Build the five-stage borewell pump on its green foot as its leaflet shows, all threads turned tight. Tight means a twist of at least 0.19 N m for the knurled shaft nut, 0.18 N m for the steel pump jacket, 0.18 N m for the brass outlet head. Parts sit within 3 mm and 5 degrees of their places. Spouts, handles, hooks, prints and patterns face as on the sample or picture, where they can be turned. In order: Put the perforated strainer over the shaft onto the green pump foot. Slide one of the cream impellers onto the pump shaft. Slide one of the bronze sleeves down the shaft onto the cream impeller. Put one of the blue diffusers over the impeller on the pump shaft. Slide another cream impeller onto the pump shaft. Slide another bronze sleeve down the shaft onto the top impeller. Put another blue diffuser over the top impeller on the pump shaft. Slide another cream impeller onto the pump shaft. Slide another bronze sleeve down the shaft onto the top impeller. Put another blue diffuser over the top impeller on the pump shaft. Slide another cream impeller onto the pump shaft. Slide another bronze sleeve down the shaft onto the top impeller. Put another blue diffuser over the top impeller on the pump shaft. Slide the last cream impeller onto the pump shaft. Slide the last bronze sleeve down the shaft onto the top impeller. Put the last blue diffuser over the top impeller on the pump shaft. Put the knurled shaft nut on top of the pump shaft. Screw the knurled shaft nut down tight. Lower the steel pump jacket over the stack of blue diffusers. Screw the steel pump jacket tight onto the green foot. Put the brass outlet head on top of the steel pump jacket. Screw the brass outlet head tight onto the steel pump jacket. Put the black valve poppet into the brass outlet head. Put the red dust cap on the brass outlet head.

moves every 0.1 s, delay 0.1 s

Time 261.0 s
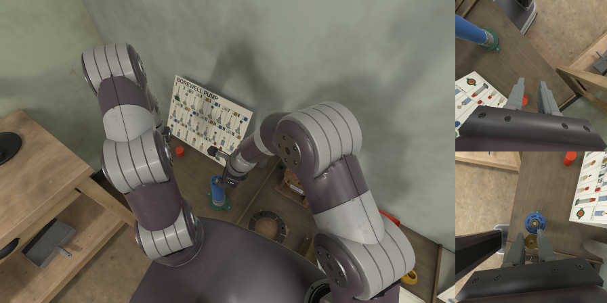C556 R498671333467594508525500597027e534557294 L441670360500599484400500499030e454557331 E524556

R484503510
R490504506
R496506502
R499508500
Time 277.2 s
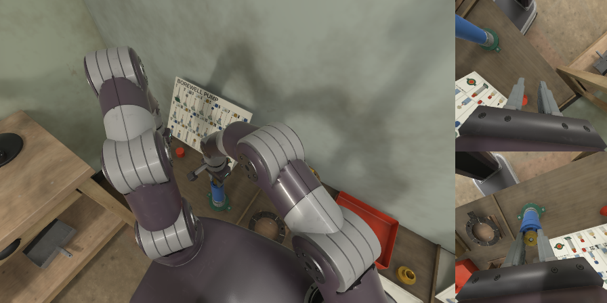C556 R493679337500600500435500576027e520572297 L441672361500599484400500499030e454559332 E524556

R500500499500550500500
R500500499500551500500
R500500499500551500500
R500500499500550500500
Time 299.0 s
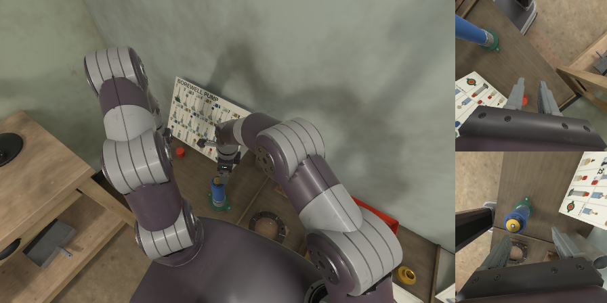C556 R503674346494600500517501599083e528570298 L441672361500599484400500499030e454559332 E524556

R535503535502512506500
R535503535502513506500
R535503535503513505500
R535503535503513505500
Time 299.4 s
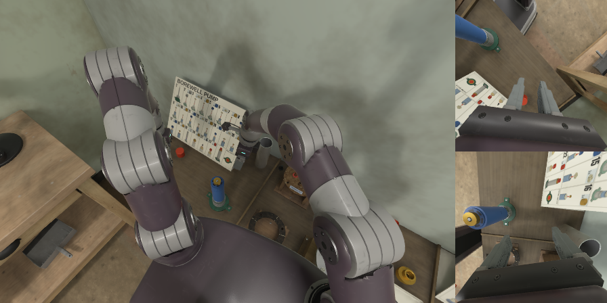C556 R518676361485599505535501594083e539574305 L441672360500599484400500499030e454559332 E524556

R536503535503513505500
R536503536504512505500
R535504535504512505500
R531508531504511505500
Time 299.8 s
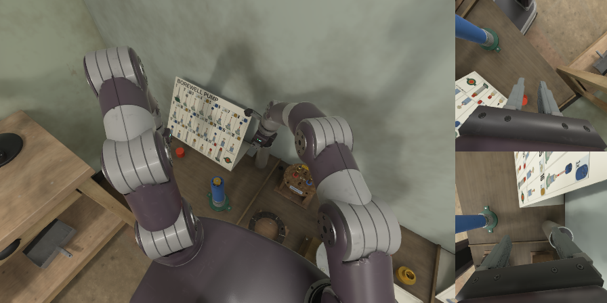C556 R533678377479597512552500585083e550582312 L441672360500599484400500499030e454559331 E524556

R527512527504510504500
R519511519503507502500
R512508510502505501500
R505504504
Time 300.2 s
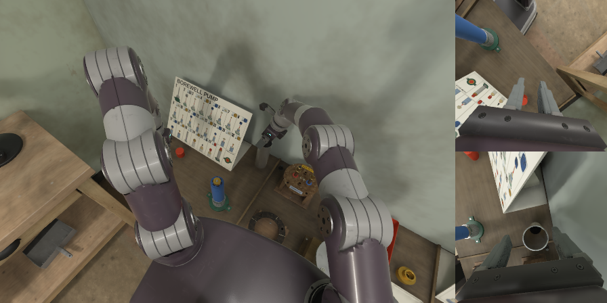C556 R543682388476595518562501578083e557593316 L441672360500599484400500499030e454559331 E524556

hold
R500499499
hold
hold
R500504498
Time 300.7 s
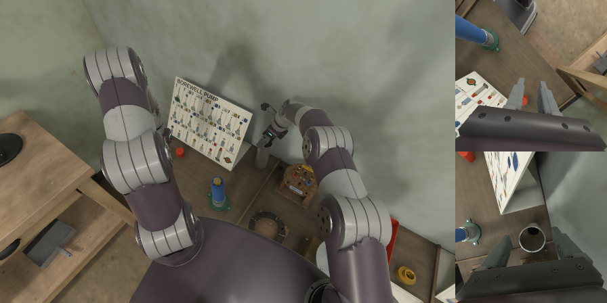C556 R544683389476595519564500577083e558595317 L441672360500599484400500499030e454559331 E524556

R500510498
R500514498
R500514499
R500513498
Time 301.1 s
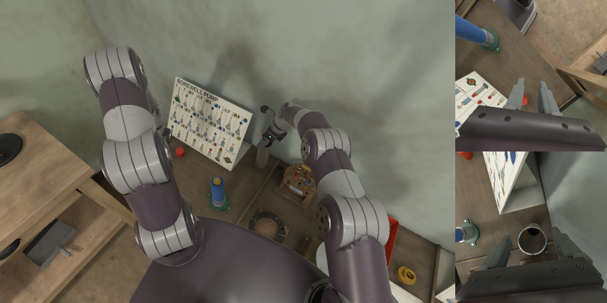C556 R544687389476595519564500577083e558598317 L441672360500599484400500499030e454559331 E524556

R500511498
R501507498
hold
hold
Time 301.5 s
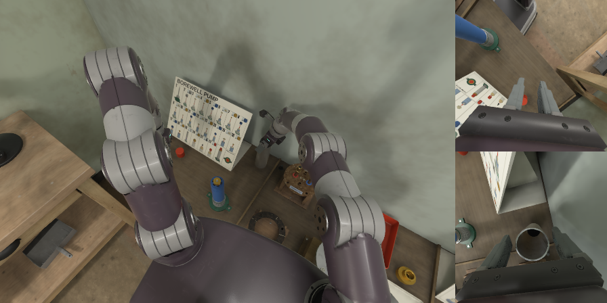C556 R544692388476595519564500577083e558602317 L441672360500599484400500499030e454559331 E524556

R500499498500500500469
hold
hold
hold
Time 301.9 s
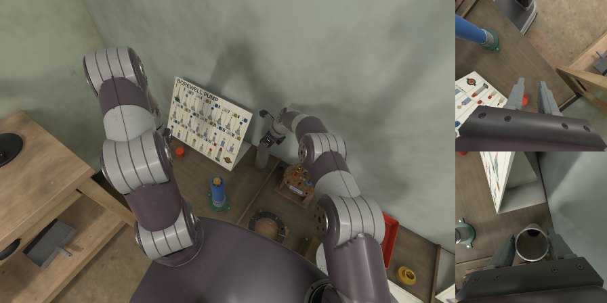C556 R544692389477595519564500577059e558602318 L441672360500599484400500499030e454559331 E524556

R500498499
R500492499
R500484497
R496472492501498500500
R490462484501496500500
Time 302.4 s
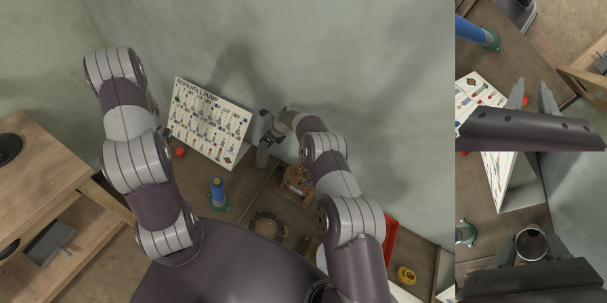C556 R543690388476595519564500577058e558599317 L441672360500599484400500499030e454559331 E524556

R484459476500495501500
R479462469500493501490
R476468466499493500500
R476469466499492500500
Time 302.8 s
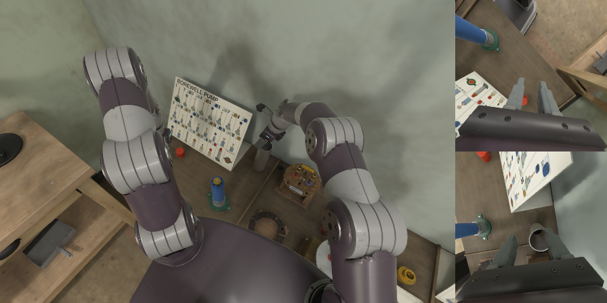C556 R537674380475595519558499582050e555580311 L441672360500599484400500499030e454559332 E524556

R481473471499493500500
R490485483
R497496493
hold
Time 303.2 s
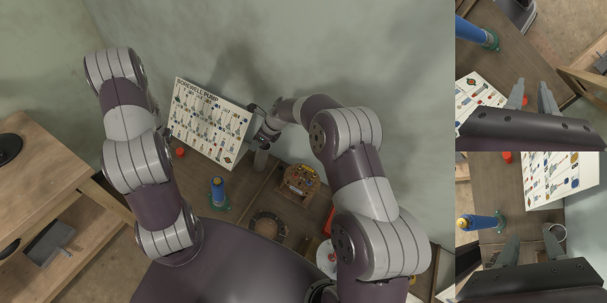C556 R529664369474595517551499586049e551568304 L441672360500599484400500499030e454559332 E524556

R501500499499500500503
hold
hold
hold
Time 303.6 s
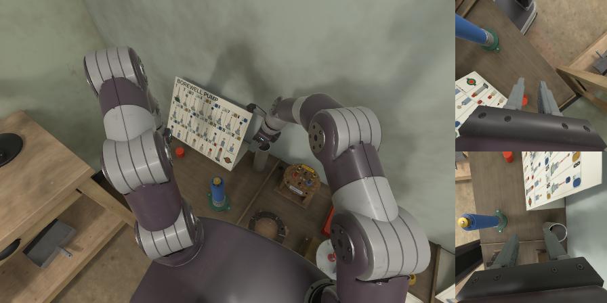C556 R529664369474595515551500586052e551568304 L441672360500599484400500499030e454559331 E524556

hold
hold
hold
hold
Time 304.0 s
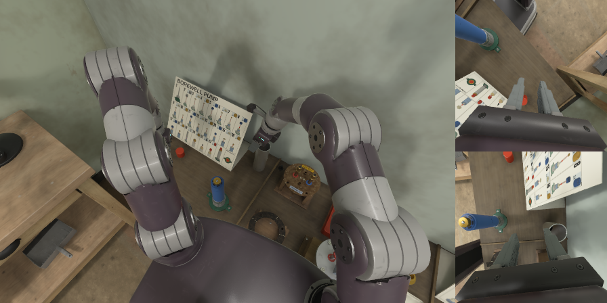C556 R529664369474595515551500586052e551568304 L441672360500599484400500499030e454559332 E524556

hold
R503504502500500500531
R507510508500501500500
R513518516501502500500
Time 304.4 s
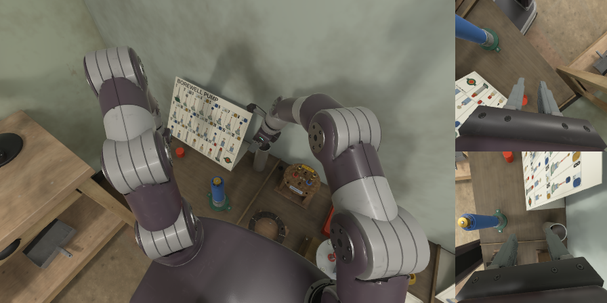C556 R529665369474595515551500586073e551569305 L441672360500599484400500499030e454559332 E524556

R518526521501503500500
R521530523500503500500
R520529523500503500500
R515522517501503500500
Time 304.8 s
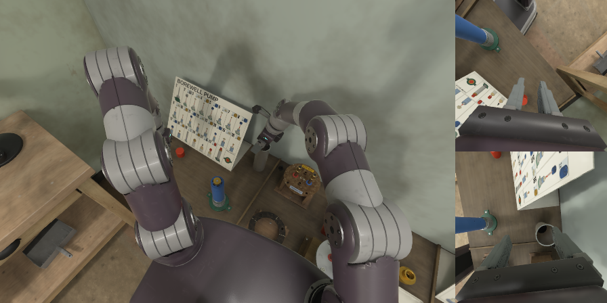C556 R536676378474595516554501584083e555581312 L441672360500599484400500499030e454559332 E524556

R509514511
R505505505
R502501500501501500500
hold
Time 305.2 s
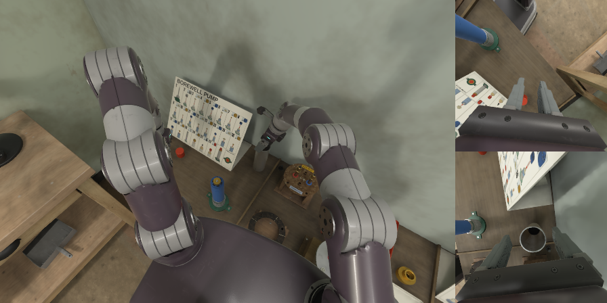C556 R540683384475595517556500583083e557591315 L441672360500599484400500499030e454559331 E524556

hold
R501504499
R501509499
R500513499
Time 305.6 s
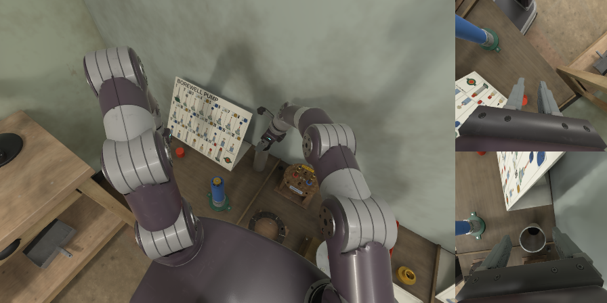C556 R541684384475595517556500583083e557591315 L441672360500599484400500499030e454559332 E524556

R500515498
R500514498
R501511498
R501506499
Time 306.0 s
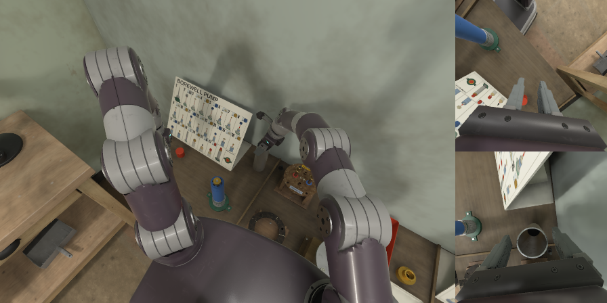C556 R541690384475595517557500582083e557596316 L441672360500599484400500499030e454559331 E524556

hold
hold
R500499498500500500468
hold
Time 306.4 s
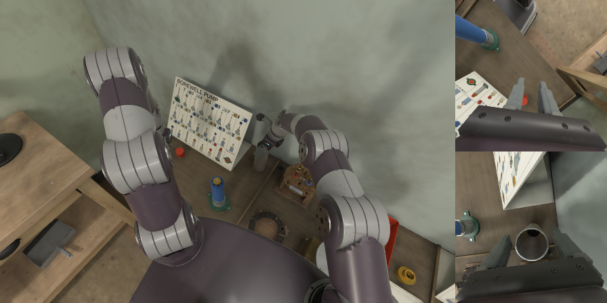C556 R541692384475595517557500582083e557598316 L441672360500599484400500499030e454559331 E524556

hold
hold
R501498498
R501491498501500500492
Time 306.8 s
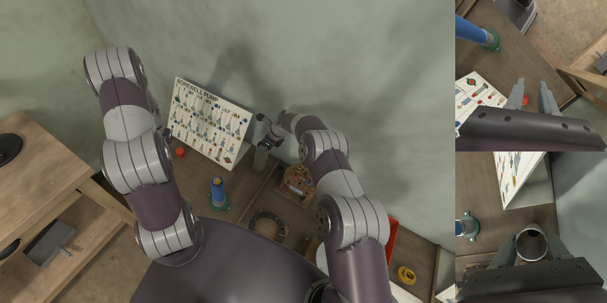C556 R541692384475595517557500582058e557598316 L441672360500599484400500499030e454559331 E524556

R499483497
R494469492500498500500
R488458482500496500500
R482456473501495500500
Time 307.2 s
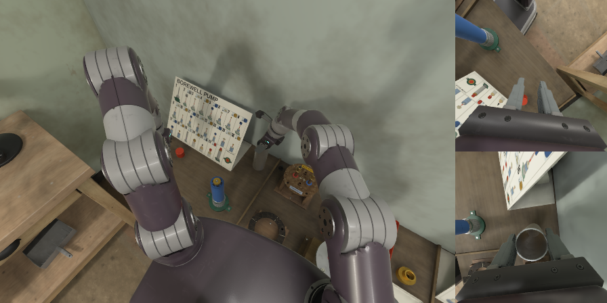C556 R539684381475595517555500584058e556591314 L441672360500599484400500499030e454559331 E524556

R478458468500494500500
R476459465499493501500
R475459465500493501500
R476460466500493500500
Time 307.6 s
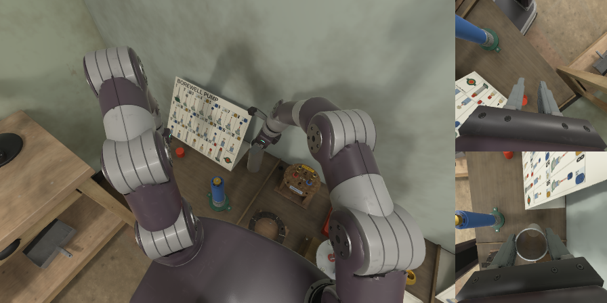C556 R529667368473595515547500588058e552572306 L441672360500599484400500499030e454559331 E524556

R476459465500493500500
R475459465500493501500
R475460464500493501500
R476460465500493500500
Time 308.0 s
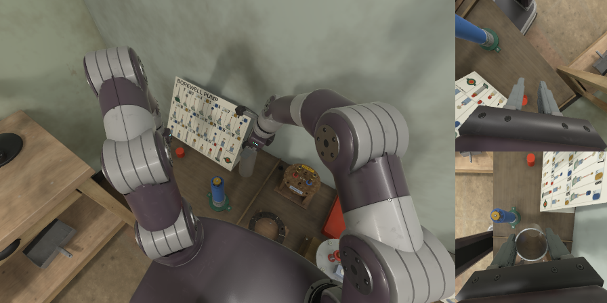C556 R519651354472595512538500592058e548556293 L441672360500599484400500499030e454559331 E524556

R476461465500493500500
R476465466500493501500
R477471467500494501500
R483481474500495500500
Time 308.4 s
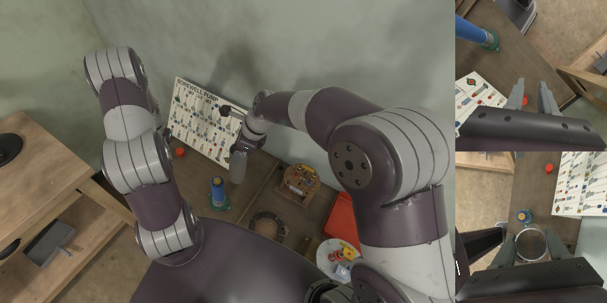C556 R508637340471595509529500596058e545546280 L441672360500599484400500499030e454559332 E524556

R488490482500496500500
R494496490
hold
hold
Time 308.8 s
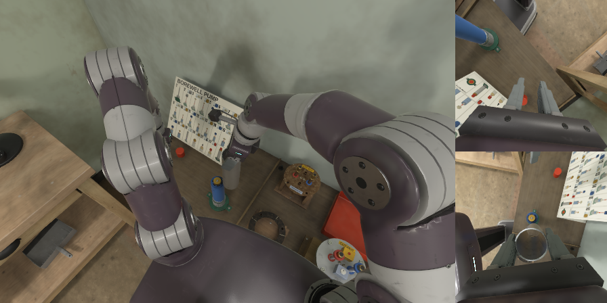C556 R504634334470595508525500597058e544543274 L441672361500599484400500499030e454559332 E524556

hold
R494497500
R487497502
R479498505
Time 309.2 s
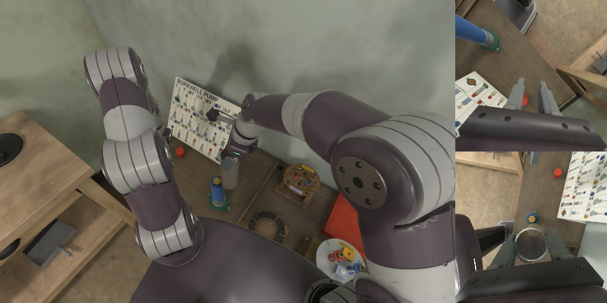C556 R501634334470595508524500597058e543543275 L441672360500599484400500499030e454559332 E524556

R475500506
R479505505
R486510503
R494511500
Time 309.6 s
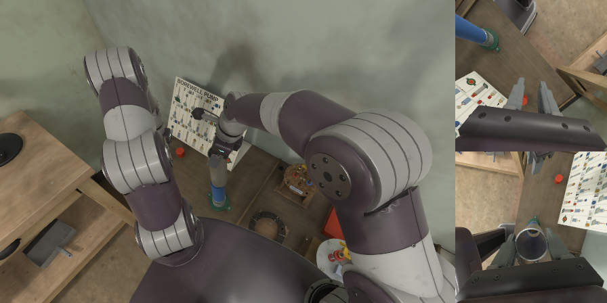C556 R492636337470595508524500597058e539546278 L441672360500599484400500499030e454559332 E524556

R499510498
R501510498
R501512498
R501519499
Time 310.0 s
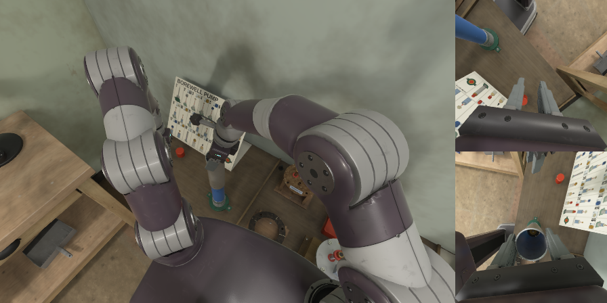C556 R491642337470595508525500597058e536549281 L441672360500599484400500499030e454559332 E524556

R501526498
R501532498
R502543498
R502561497
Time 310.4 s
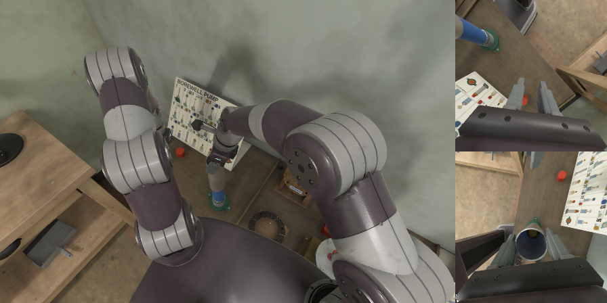C555 R490648339470595507525501597058e534553286 L441672361500599485400500499030e454559333 E524556

R498495505501500501500
hold
hold
hold
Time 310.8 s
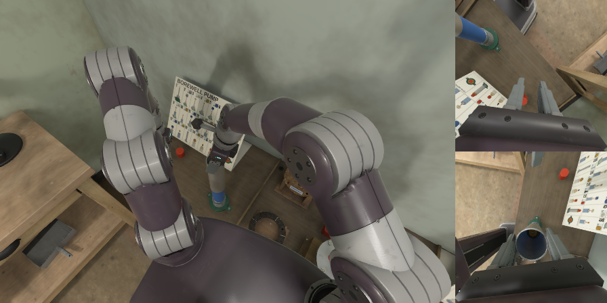C556 R491649338470595504524503597058e535553285 L441672360500599484400500499030e454559331 E524556

hold
hold
hold
R500498499503501501500
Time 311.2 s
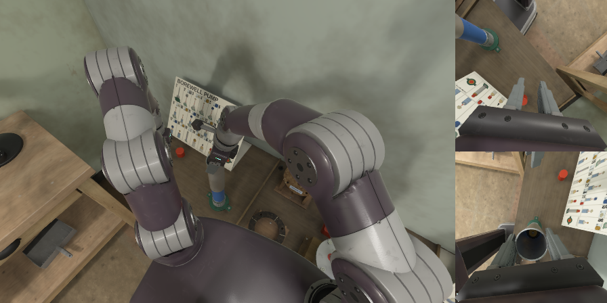C556 R491649338470595505524502597058e535553285 L441672361500599484400500499030e454559332 E524556

R501500498505501501500
R501503498
R500505499
R500507500
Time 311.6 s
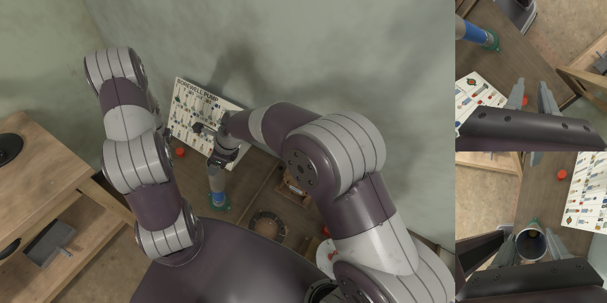C556 R491651338470595508525500597058e534553285 L441672361500599484400500499030e454559332 E524556

R500507500
R500507500
R500507500
hold
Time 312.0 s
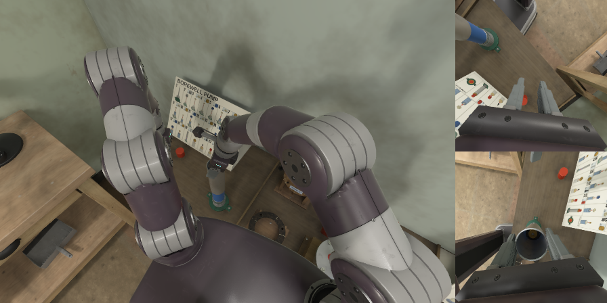C556 R491655337470595508525500597058e534555286 L441672361500599484400500499030e454559332 E524556

hold
hold
R500497499
R500492499
R500491499
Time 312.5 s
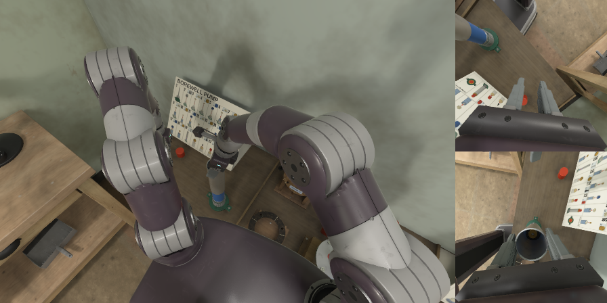C556 R491655337470595508525500597058e534555286 L441672361500599484400500499030e454559332 E524556

hold
hold
hold
R501496498
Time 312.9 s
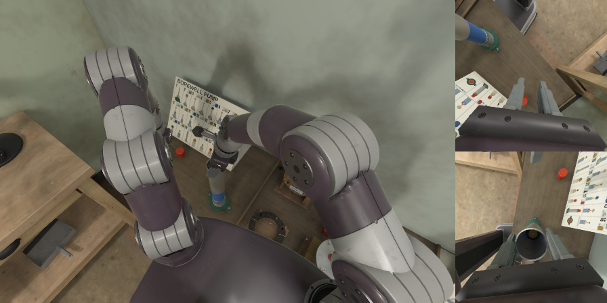C556 R491653337470595508525499597058e534554285 L441672360500599484400500499030e454559332 E524556

hold
R501497497
hold
hold
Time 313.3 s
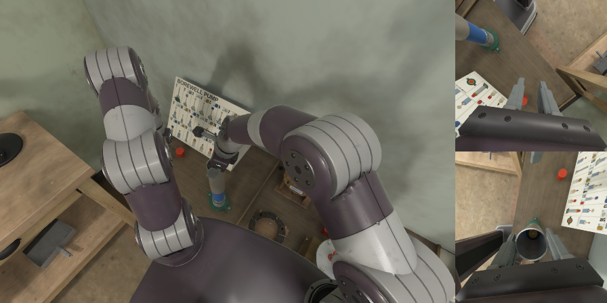C556 R491653337470595509525499597058e534554285 L441672360500599484400500499030e454559332 E524556

hold
R501497501499500500500
R501497503498500500500
R501498502
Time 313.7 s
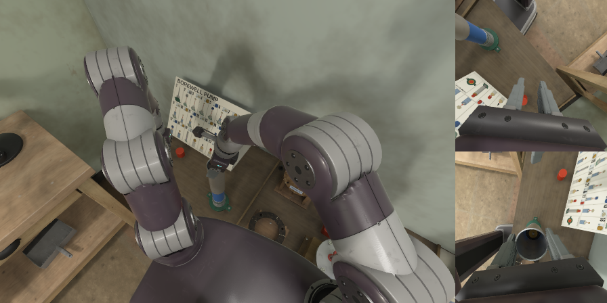C556 R491653337470595508525500597058e534554285 L441672360500599484400500499030e454559332 E524556

R500500500
R500503500
R500506500
R501504500
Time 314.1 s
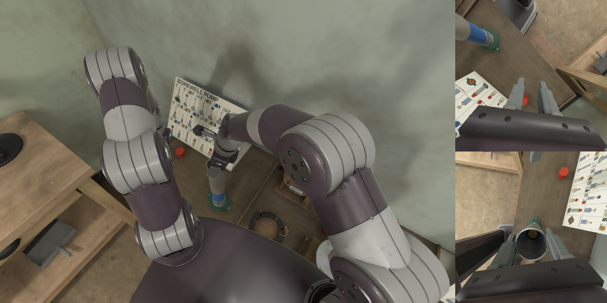C556 R491654338470595506525502597058e534555287 L441672360500599484400500499030e454559332 E524556

hold
hold
hold
R501502499
R501507499
